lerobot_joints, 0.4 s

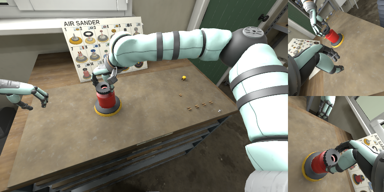R joints 108 55 -86 102 97 -56 48, 559 -31 140, 0 0 -100, 71 71 0, 55, tips 13 7 105, 20 74 106, 5 75 105. L joints 71 66 -43 93 133 -87 -16, 549 200 120, 0 0 -100, -17 98 0, 24, tips 13 -21 105, 20 -58 105, 6 -57 105. Torso joints 165. Base. Head -21 36. Camera 195 -31 477, 60 -29 -74, -35 -93 8
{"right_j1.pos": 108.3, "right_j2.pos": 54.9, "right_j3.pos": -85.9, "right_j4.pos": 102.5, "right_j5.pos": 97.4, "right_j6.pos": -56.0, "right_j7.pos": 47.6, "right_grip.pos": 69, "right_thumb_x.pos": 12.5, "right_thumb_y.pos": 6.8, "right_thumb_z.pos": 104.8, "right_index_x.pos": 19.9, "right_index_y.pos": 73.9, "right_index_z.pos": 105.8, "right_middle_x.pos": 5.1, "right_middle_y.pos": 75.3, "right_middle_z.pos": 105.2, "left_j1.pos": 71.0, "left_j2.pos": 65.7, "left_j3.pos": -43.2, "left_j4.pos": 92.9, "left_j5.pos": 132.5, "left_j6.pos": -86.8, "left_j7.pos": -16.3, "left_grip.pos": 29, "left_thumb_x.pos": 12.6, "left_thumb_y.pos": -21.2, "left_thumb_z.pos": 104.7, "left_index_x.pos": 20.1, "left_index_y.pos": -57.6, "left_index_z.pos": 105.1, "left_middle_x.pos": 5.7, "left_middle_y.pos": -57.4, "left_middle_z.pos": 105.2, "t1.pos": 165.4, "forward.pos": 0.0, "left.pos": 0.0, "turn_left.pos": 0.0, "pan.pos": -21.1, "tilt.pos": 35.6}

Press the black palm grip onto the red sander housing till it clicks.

{"right_j1.pos": 107.5, "right_j2.pos": 54.7, "right_j3.pos": -86.1, "right_j4.pos": 102.6, "right_j5.pos": 96.2, "right_j6.pos": -55.4, "right_j7.pos": 47.9, "right_grip.pos": 51, "right_thumb_x.pos": 13.7, "right_thumb_y.pos": 26.3, "right_thumb_z.pos": 102.6, "right_index_x.pos": 18.9, "right_index_y.pos": 64.8, "right_index_z.pos": 105.9, "right_middle_x.pos": 5.2, "right_middle_y.pos": 63.0, "right_middle_z.pos": 103.5, "left_j1.pos": 71.0, "left_j2.pos": 65.7, "left_j3.pos": -43.2, "left_j4.pos": 92.9, "left_j5.pos": 132.5, "left_j6.pos": -86.8, "left_j7.pos": -16.3, "left_grip.pos": 29, "left_thumb_x.pos": 12.8, "left_thumb_y.pos": -21.5, "left_thumb_z.pos": 104.3, "left_index_x.pos": 20.0, "left_index_y.pos": -57.0, "left_index_z.pos": 105.0, "left_middle_x.pos": 5.6, "left_middle_y.pos": -57.2, "left_middle_z.pos": 105.1, "t1.pos": 165.4, "forward.pos": 0.0, "left.pos": 0.1, "turn_left.pos": 0.0, "pan.pos": -21.1, "tilt.pos": 35.6}
